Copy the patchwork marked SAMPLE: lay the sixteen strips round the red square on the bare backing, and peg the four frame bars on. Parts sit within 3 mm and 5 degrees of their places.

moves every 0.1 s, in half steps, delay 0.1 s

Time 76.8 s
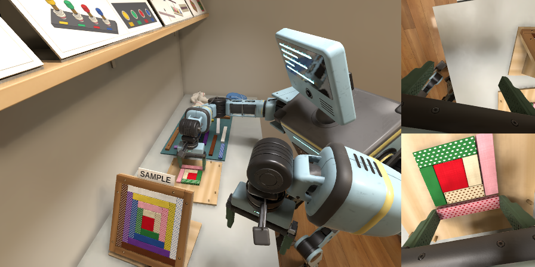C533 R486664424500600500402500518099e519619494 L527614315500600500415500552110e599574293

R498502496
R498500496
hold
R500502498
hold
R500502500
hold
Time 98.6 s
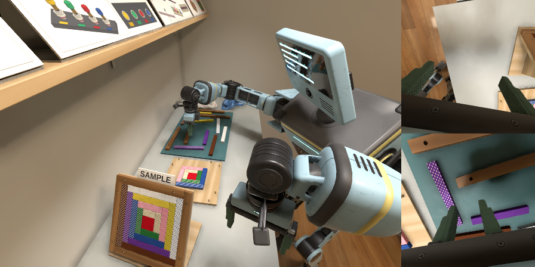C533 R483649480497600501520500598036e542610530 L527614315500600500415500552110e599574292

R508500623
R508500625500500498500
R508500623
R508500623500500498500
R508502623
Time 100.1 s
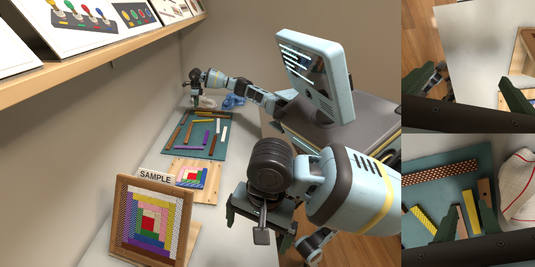C533 R489652566500600500519500598036e561612543 L527614315500600500415500552110e599574293

R500510500500502500488
R500522500
R498526500
R498526500
R498526500
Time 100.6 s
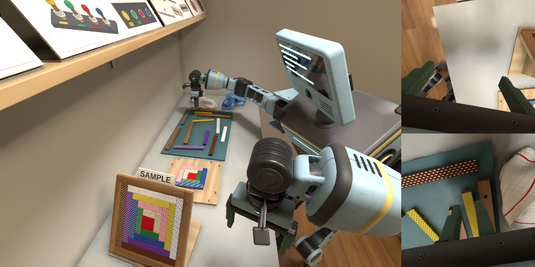C533 R489657566500600500520500598024e562612543 L527614315500600500415500552110e599574293

R500524498500498498500
R500518498
R500514500500500500500
R500508500
R498504500
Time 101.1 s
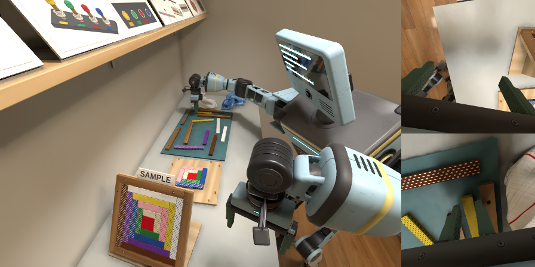C533 R489662566501600500520499598024e562613543 L527614315500600500415500552110e599574293

hold
hold
hold
R502502500
R502506500
R502508500
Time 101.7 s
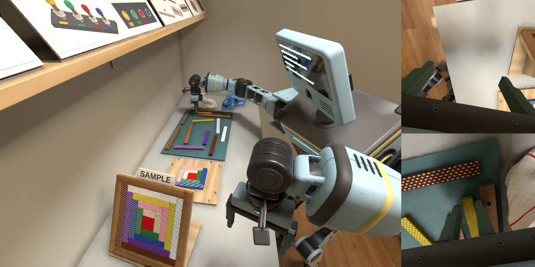C533 R489663566501600500520499598024e562613543 L527614315500600500415500552110e599574293

R500506500
R500506500
hold
R500504500
hold
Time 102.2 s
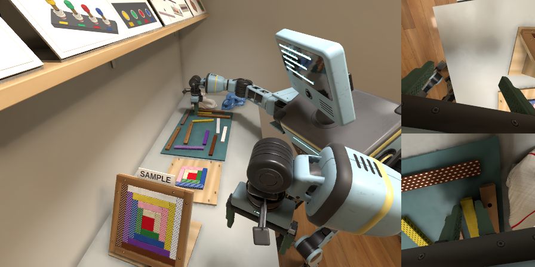C533 R489664566501600500520499598024e562613543 L527614315500600500415500552110e599574293

hold
hold
R500500500502500500491
hold
hold
hold
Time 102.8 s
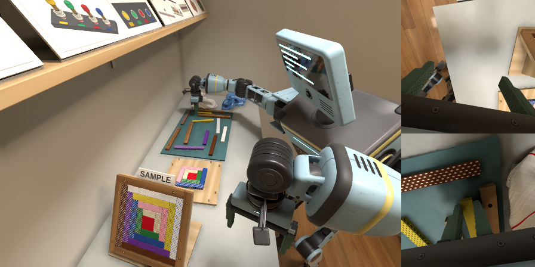C533 R489665566501600501520499598019e563613543 L527614315500600500415500552110e599574293

hold
R500500500500500500494
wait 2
R500480500
R500458498
R498440490500504500500
R497434474500510500500
R493450442500522500500
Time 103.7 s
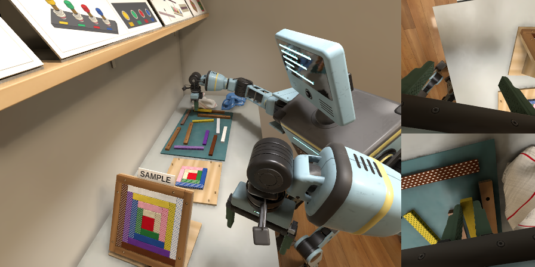C533 R489657565500600501521499598019e562612543 L527614315500600500415500552110e599574293

R488472411500532500500
R485488389500538498500
R484496379498542498500
R482500373498542500500
R482502373500542500500
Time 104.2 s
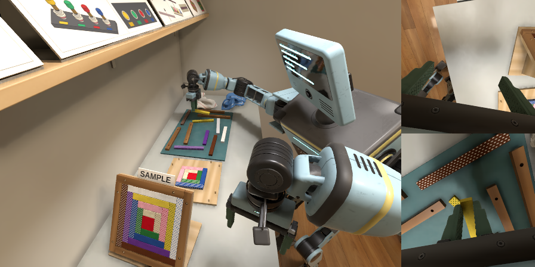C533 R485649538500600501552499585019e559612542 L527614315500600500415500552110e599574293

R482500373500542500500
R482500373498542500500
R482500373498542500500e449498469
R482500373500542500500e448494463
R482498373500542500500
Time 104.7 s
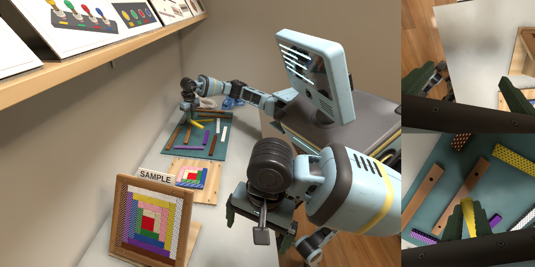C533 R481649506500600501578499562019e550612536 L527613315500600500415500552110e599574293

R482500373500542500500
R482500373498544500500
R482502373498544500500
R482500373500542500500
R482500373500542502500e444494419
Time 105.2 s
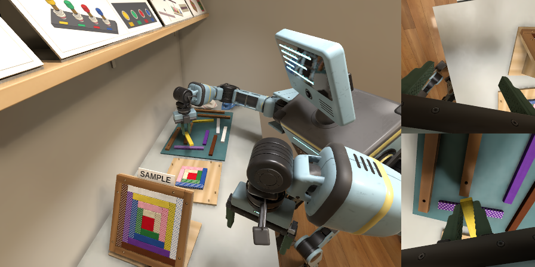C533 R476649472501600501596499526019e533612520 L527614315500600500415500552110e599574293

R482500375500542502500e448492413
R482502375500542500500e453492408
R484504379500536500500
R485502389498528502500
R490500419498516502500
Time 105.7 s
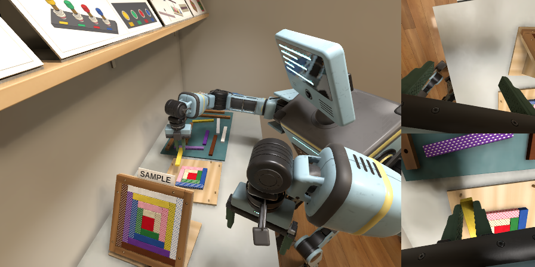C533 R472650437501600501599499489019e519611496 L527614315500600500415500552110e599575293

R492502450
R495500476
hold
hold
hold
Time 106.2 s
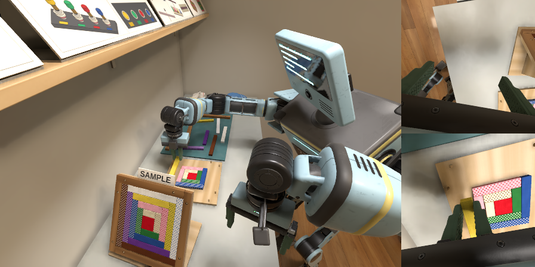C533 R470650425500600500598500482019e516610485 L527614315500600500415500552110e599574293

hold
R500512500502500500500
R500524500504500498500
R500530500504500498500
R500532500504502500500
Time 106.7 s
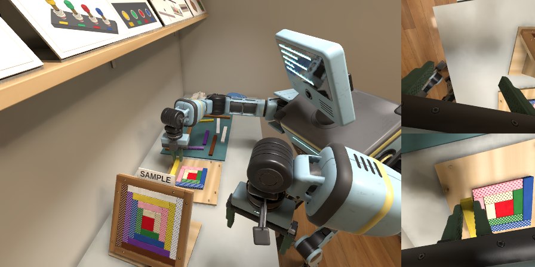C533 R470652425500600502598500482019e516611484 L527614315500600500415500552110e599574293

R500532500504502500500
R500530500504500500500
R500524500
R500518500
R502512500
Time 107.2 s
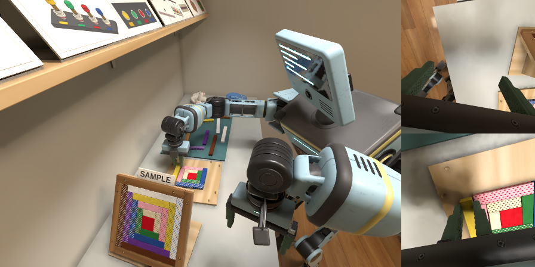C533 R470660425500600505598501481019e516615484 L527614315500600500415500552110e599574293

hold
R504502498
hold
R502502500
hold
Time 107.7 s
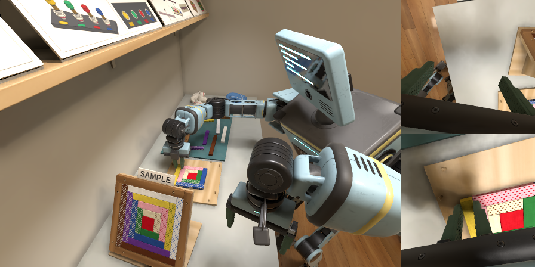C533 R471662424500600505598501481019e516616484 L527614315500600500415500552110e599574293

hold
hold
R500500500500500498510
R500500500500500500507
R500500500500500500500
